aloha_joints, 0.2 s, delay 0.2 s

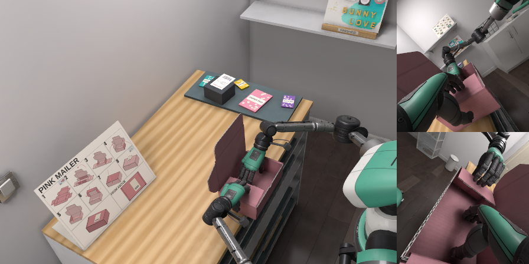R joints 70 60 -51 97 99 -72 -42, 538 -220 877, 3 0 -100, 34 94 1, 78, tips 15 0 125, 21 94 125, 4 93 125, -13 94 121, -27 92 108. L joints 93 26 -78 71 137 -65 -70, 546 -53 941, -9 -43 -90, 19 88 -44, 59, tips 15 -9 124, 21 -83 124, 5 -84 125, -12 -85 122, -27 -87 109. Torso joints 173. Base. Camera 297 831 2173, 30 -66 -69, -94 -33 -8
[1.632, 0.454, -1.366, 1.238, 2.391, -1.127, -1.221, 0.62, 0.015, -0.009, 0.124, 0.021, -0.083, 0.124, 0.005, -0.084, 0.125, -0.012, -0.085, 0.122, -0.027, -0.087, 0.109, 1.217, 1.041, -0.883, 1.692, 1.720, -1.264, -0.727, 0.82, 0.015, 0.000, 0.125, 0.021, 0.094, 0.125, 0.004, 0.093, 0.125, -0.013, 0.094, 0.121, -0.027, 0.092, 0.108, 0.173, 0.000, 0.000, 0.000]

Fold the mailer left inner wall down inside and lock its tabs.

[1.642, 0.405, -1.383, 1.186, 2.363, -1.133, -1.217, 0.57, 0.015, -0.012, 0.125, 0.021, -0.082, 0.126, 0.004, -0.082, 0.125, -0.012, -0.083, 0.122, -0.027, -0.085, 0.109, 1.202, 1.027, -0.902, 1.667, 1.707, -1.262, -0.741, 0.78, 0.015, 0.006, 0.125, 0.021, 0.093, 0.125, 0.004, 0.097, 0.127, -0.013, 0.093, 0.121, -0.027, 0.095, 0.107, 0.172, 0.000, 0.000, 0.000]
